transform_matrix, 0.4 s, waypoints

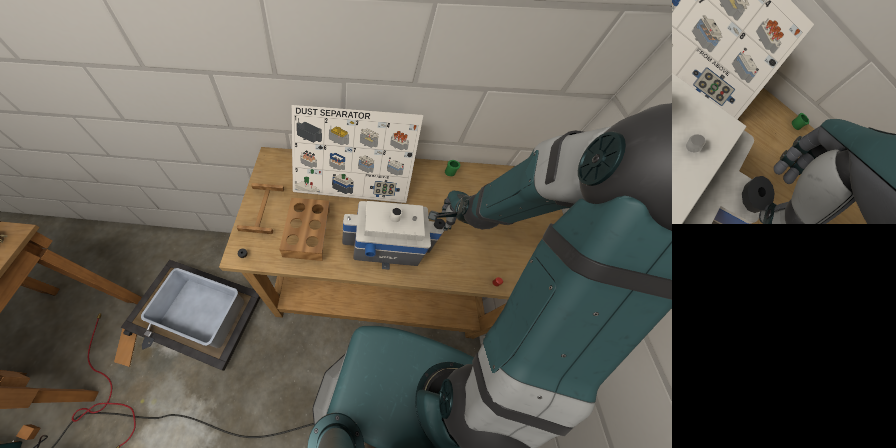R 520 53 154, 0 0 -100, 100 9 0, 34, tips 12 21 124, 21 70 125, 4 70 126. Base. Head 21 58. Camera 5 196 826, 49 19 -85, 35 -94 0
matrix: -0.087 0.996 -0.002 0.520 0.996 0.087 -0.002 0.053 -0.002 -0.002 -1.000 0.154; gripper: 0.034; thumb: 0.012 0.021 0.124; index: 0.021 0.070 0.125; middle: 0.004 0.070 0.126
base: 0.000 0.000 0.000
head: 0.360 1.017

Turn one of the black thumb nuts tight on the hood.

matrix: -0.158 0.987 0.004 0.510 0.987 0.158 0.001 0.088 0.000 0.004 -1.000 0.154; gripper: 0.032; thumb: 0.018 0.025 0.124
